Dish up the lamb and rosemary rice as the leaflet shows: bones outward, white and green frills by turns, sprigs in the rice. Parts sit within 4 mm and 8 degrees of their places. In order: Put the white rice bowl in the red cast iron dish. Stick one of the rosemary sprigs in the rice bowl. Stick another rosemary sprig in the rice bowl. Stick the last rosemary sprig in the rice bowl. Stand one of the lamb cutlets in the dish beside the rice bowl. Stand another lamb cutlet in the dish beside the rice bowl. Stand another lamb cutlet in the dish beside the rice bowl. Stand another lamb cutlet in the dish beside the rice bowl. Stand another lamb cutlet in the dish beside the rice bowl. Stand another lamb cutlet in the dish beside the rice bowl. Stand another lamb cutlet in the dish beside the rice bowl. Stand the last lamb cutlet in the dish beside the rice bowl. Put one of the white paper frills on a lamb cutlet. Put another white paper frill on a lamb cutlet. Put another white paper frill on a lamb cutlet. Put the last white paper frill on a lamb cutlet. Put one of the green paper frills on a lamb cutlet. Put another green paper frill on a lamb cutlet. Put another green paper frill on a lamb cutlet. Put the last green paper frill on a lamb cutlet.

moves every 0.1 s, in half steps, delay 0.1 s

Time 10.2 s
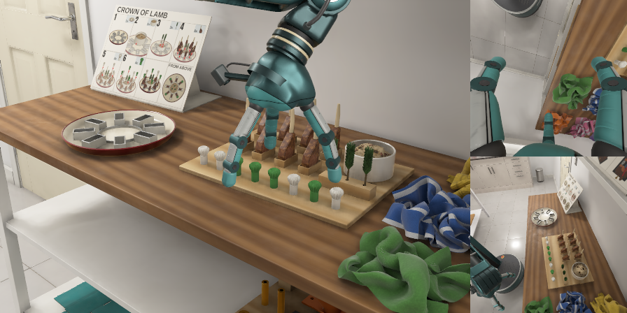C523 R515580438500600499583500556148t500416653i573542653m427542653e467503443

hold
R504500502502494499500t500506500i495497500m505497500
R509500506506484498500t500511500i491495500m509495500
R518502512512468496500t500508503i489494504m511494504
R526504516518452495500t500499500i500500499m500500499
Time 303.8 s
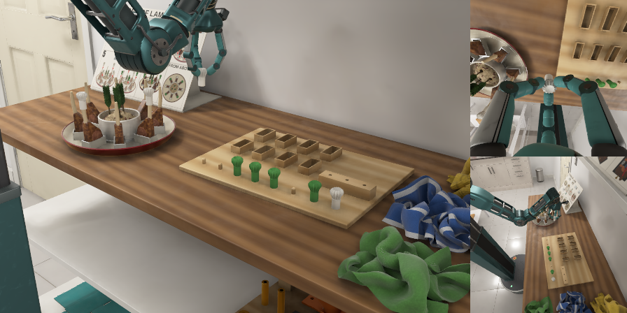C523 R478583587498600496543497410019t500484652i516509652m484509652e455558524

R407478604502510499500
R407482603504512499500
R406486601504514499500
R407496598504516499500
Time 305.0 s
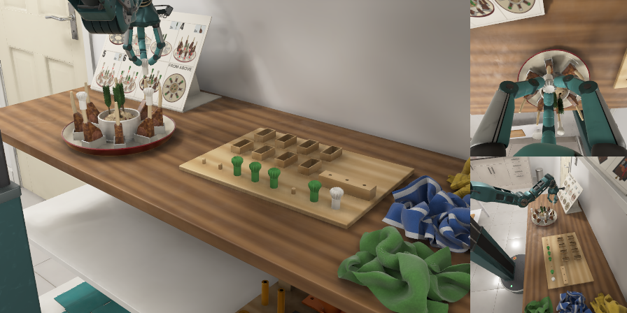C523 R439588628501600499524499403019t500484652i516509652m484509652e434543547

hold
R500500500
R500502500496500501500
R500506500494500502500
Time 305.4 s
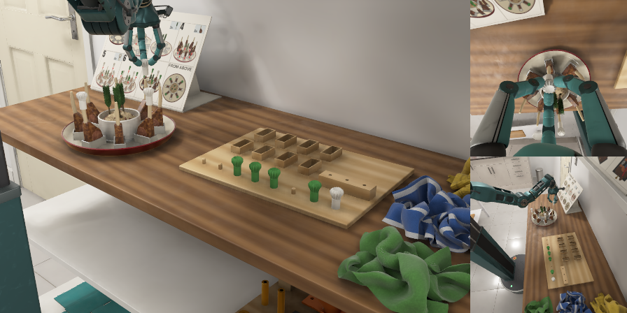C523 R439589628501600499524499403019t500484652i516509652m484509652e434544547

R501508502494500502500
R500512500
R500512500
R499512498
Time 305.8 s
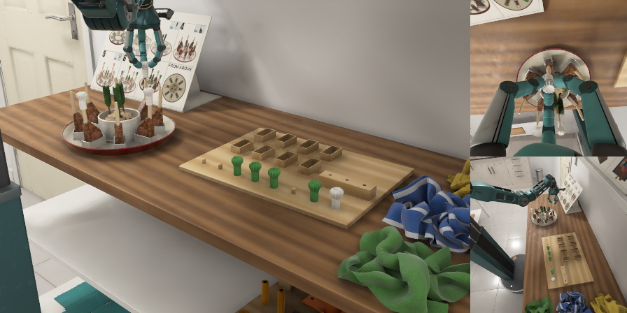C523 R439591628499600496524496403019t500484652i516509652m484509652e434542549

R500512500
R500512500
R500512500
R500512500
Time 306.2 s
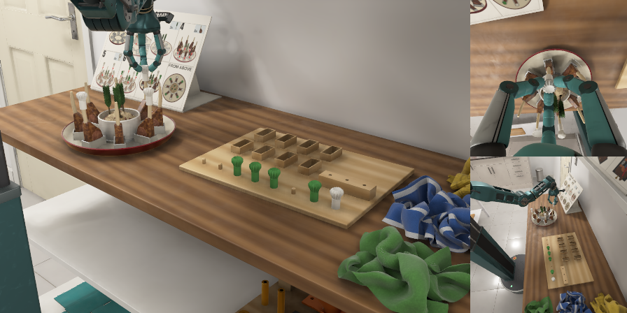C523 R439593628499600496524496403019t500484652i516509652m484509652e434542548

R500512500
R500512500
R500512500
R502512499
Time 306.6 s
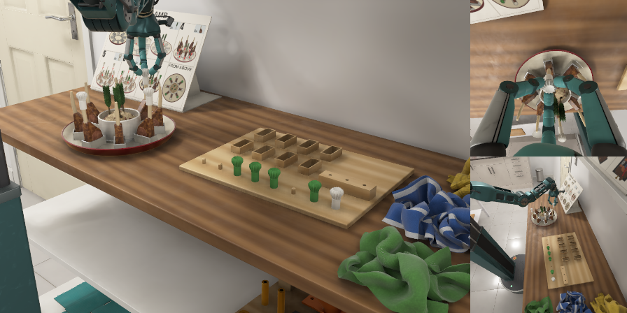C523 R439596628499600496524496403019t500484652i516509652m484509652e434542548

R500512500
hold
hold
hold
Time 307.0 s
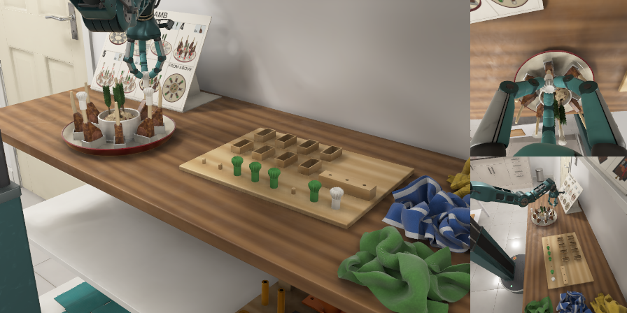C523 R439597628499600496524496403019t500484652i516509652m484509651e434542548

Rt500504499i495497498m505497498
Rt500501500i499500500m501500500
Rt500499500i501500500m499500500
Rt500498500i501501500m499501500
Rt500498499i502501499m498501499
